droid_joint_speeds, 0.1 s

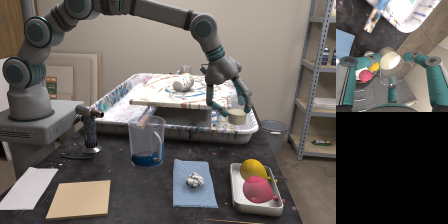R joints 0 35 11 57 5 51 -10, 824 -51 198, 44 6 -90, 89 12 44, 70, tips 0 -44 179, 39 22 179, -40 23 179. Camera 732 -948 486, -15 93 -33, 99 16 1

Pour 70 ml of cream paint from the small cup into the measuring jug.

[-0.08, -0.54, 0.17, 0.56, -0.34, -0.20, 0.86, 0.70, 0.000, 0.000, 0.000, 0.000, 0.000, 0.000, 0.000, 0.000, 0.000]
